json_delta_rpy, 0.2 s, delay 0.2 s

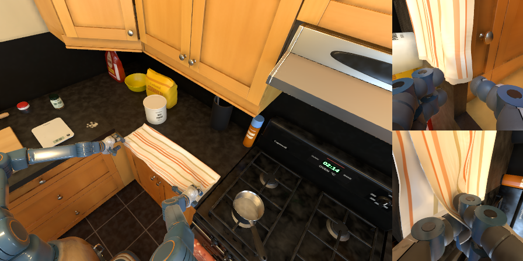R 643 -74 965, 80 4 -60, 60 3 80, 0, tips 0 0 112, 21 4 117, -21 3 116. L 550 468 945, 80 9 -59, -59 -6 -81, 28, tips 0 26 116, 15 -25 117, -15 -24 118. Camera 296 -293 1870, 53 41 -74, 67 -74 8

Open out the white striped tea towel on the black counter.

{"right": {"position": {"x": -1.5, "y": -0.7, "z": -1.1}, "rotation": {"roll": -0.2, "pitch": 0.4, "yaw": 0.1}}}
